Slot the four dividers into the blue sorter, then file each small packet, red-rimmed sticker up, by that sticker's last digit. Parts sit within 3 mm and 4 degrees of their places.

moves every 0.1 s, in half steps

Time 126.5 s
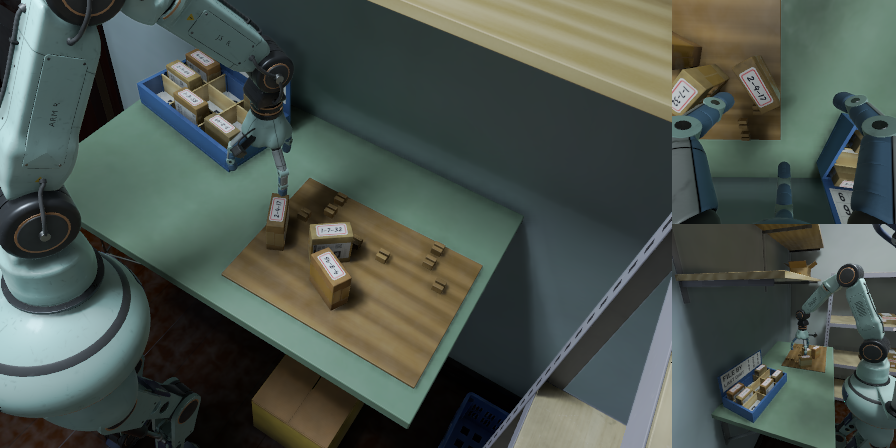C550 R487721462500600500453500588122t500431646i559534647m440535647e429602428

R545502434499512499500
R532506452499506499500
R520508472
R510506487
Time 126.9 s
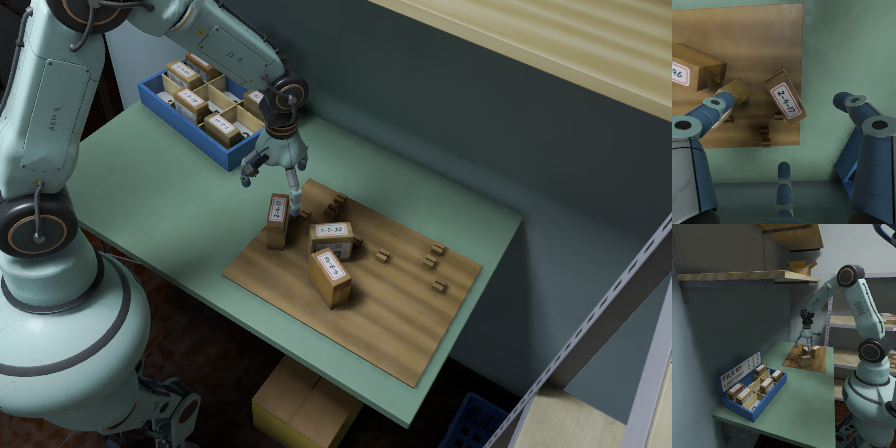C550 R493722453500600500457500590122t500431646i559534647m440535647e432602425

hold
R500500500
hold
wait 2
R500506500t500513500i490495500m510494500
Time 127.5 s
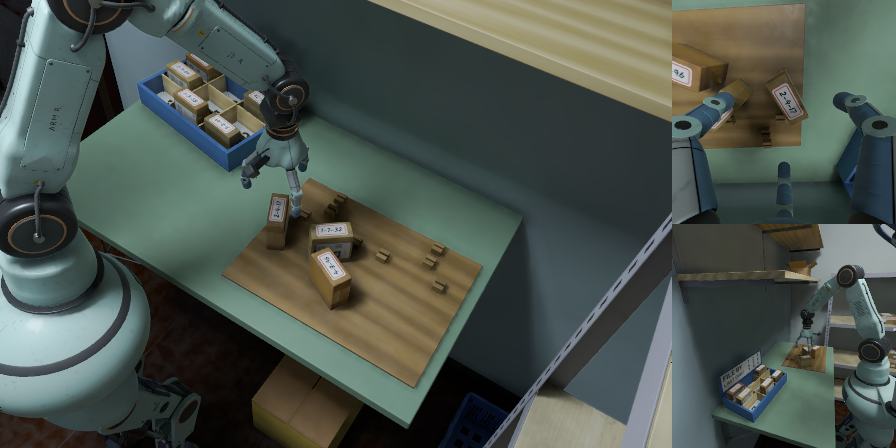C550 R493722453500600500457500590122t500431646i559534647m440535647e433602425

R500510500
R500514500t500511500i490495500m510494500
R500514500t500505500i490494500m510494500
R500514500i490494500m510494500
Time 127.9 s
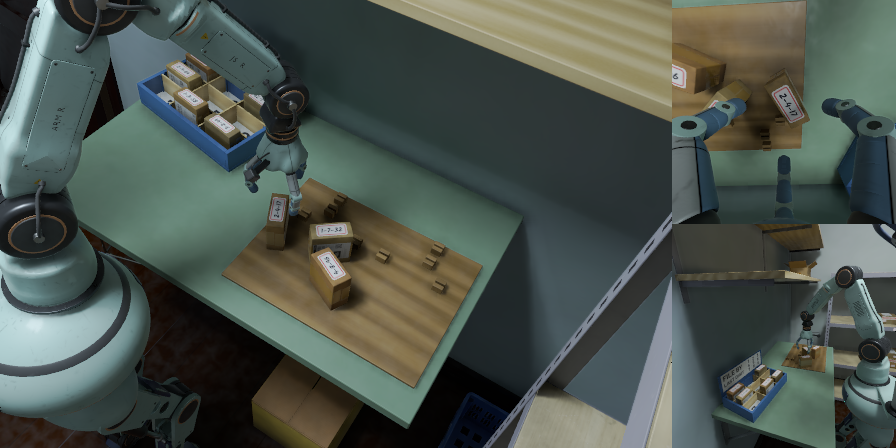C550 R493725453500600500457500590093t500445647i546527647m453527647e434603426

R500514500t500503500i490494500m510494500
R500514500t500506500i496497500m504497500
R500514500t500508500i496497500m504497500
R500514500t500510500i497498500m503498500
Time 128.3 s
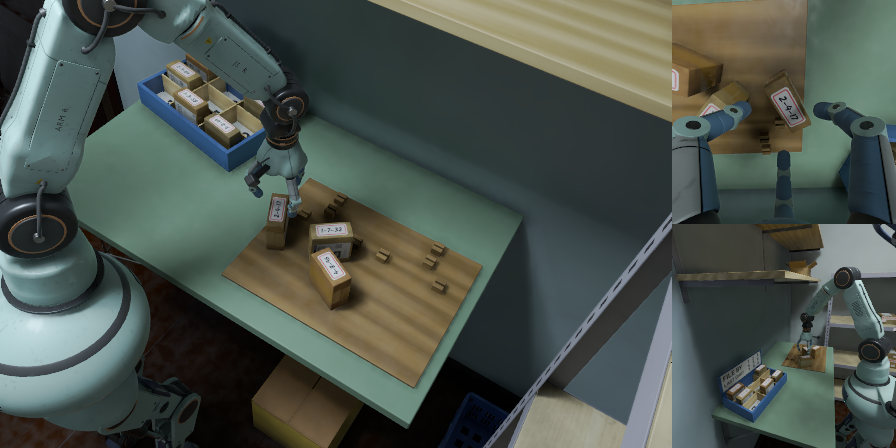C550 R493728453500600500457500590077t500452647i539522647m460522647e436604427

R500512500t500502500i495497499m505497499
R500514500t500507499i488493497m513493497
R501514499t500503500i496498500m504498500
R501514499t500502500i503502501m498502501
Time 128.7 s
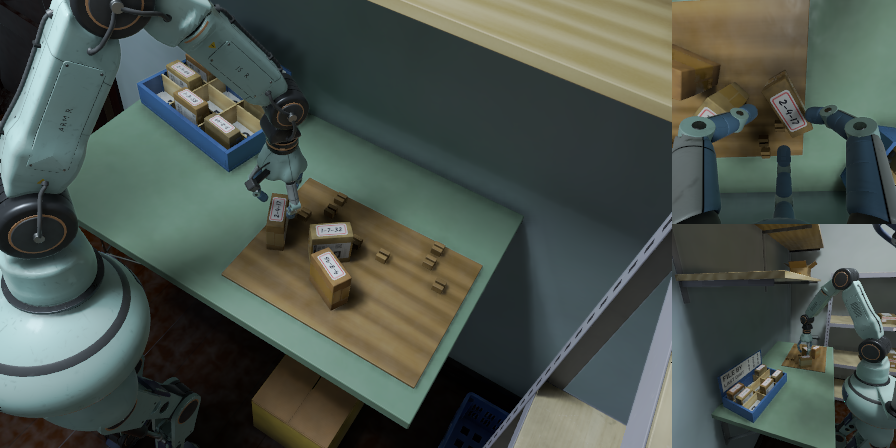C550 R493731453500600500457500590061t500458646i532518646m468518646e438605428

R500512500
R500514500
R500518500m498501500
R500528500
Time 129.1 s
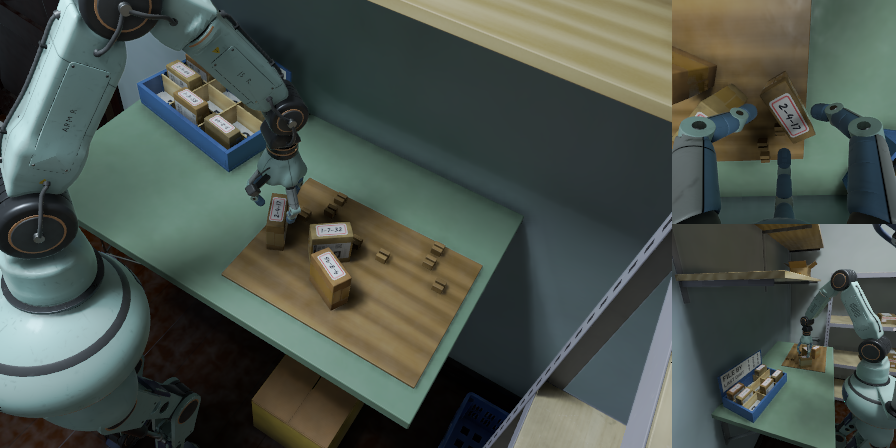C550 R493735453500600500457500590069t500457646i537521647m464521647e440606429

R500538500
R500534500
R500524500500502500500
R500510500
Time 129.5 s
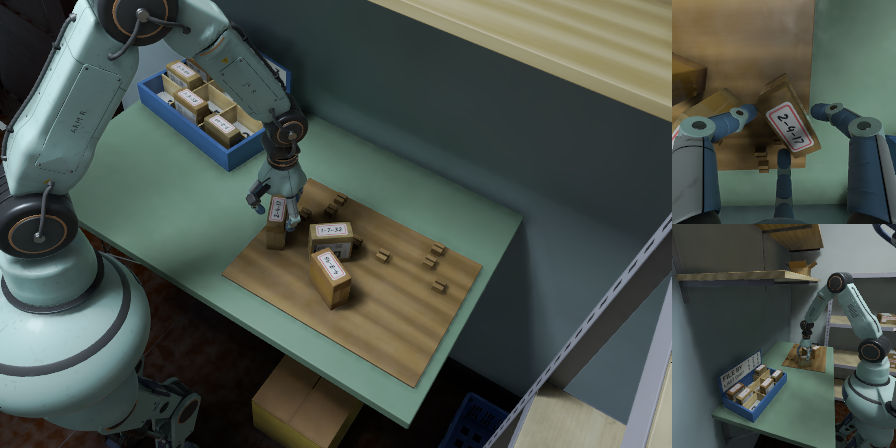C550 R493742453500600500458500591070t500457646i537521647m463521647e444609431

hold
hold
R500500500
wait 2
Rt500512500i489494500m510494500
hold
Rt500505500i496498500m503498500
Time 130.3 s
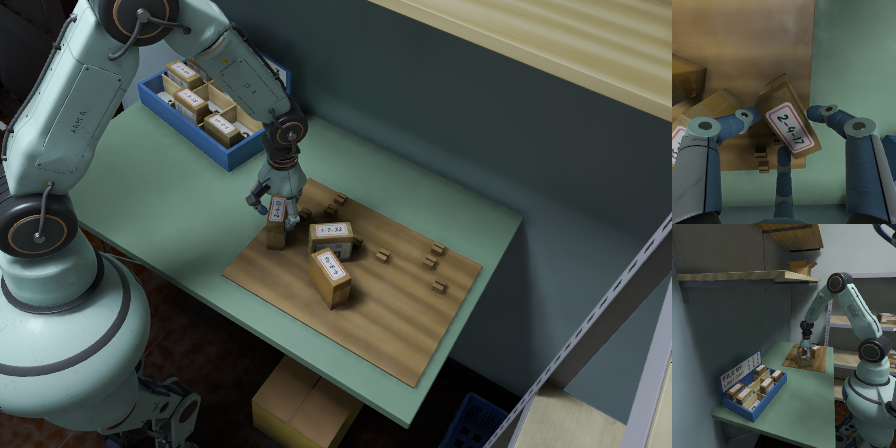C550 R493742453500600500458500591054t500466647i531518647m469518647e444610431

Rt500503499i495497498m505497498
Rt500505498i491494496m509496497
Rt500507498i490494496m510495497
R500494500t500507498i489494497m509496498
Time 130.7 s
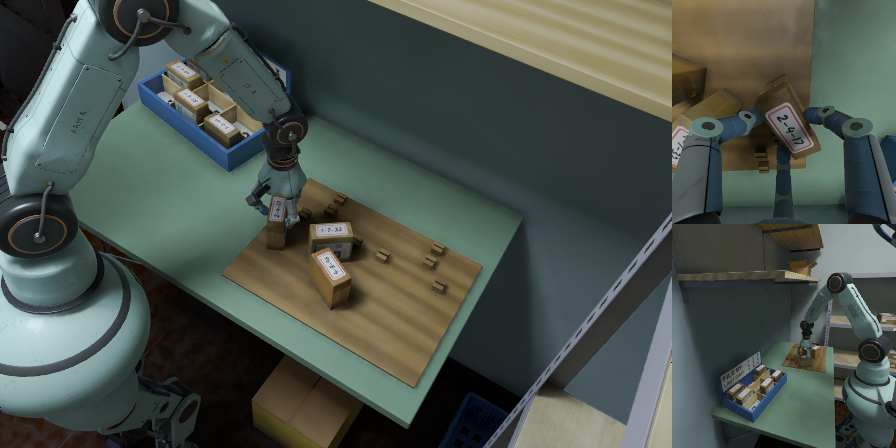C550 R493742453500600500458500591050t500467646i529517646m472515646e444610431

R500486500
R500470500i489494497m508498498
R499452501i489493497
R490434507500496500500m507499499
